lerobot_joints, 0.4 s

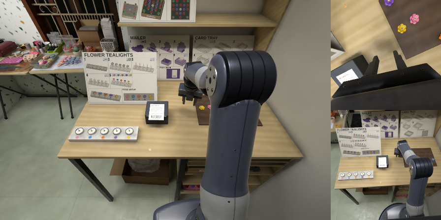R joints 3 34 79 -5 54 18, 588 -40 103, 23 -8 -97, -32 -95 0, 44. Torso joints 424. Base. Head -6 45. Camera 22 145 632, 70 -7 -71, -10 -99 0
{"j1.pos": 2.8, "j2.pos": 33.9, "j3.pos": 78.8, "j4.pos": -4.7, "j5.pos": 53.8, "j6.pos": 18.3, "grip.pos": 40, "t1.pos": 423.8, "forward.pos": 0.0, "left.pos": 0.0, "turn_left.pos": 0.0, "pan.pos": -6.0, "tilt.pos": 45.1}

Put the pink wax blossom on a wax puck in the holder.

{"j1.pos": 12.8, "j2.pos": 41.2, "j3.pos": 69.8, "j4.pos": -3.1, "j5.pos": 55.0, "j6.pos": 10.7, "grip.pos": 40, "t1.pos": 423.8, "forward.pos": 0.0, "left.pos": -0.1, "turn_left.pos": 0.0, "pan.pos": -6.0, "tilt.pos": 45.1}
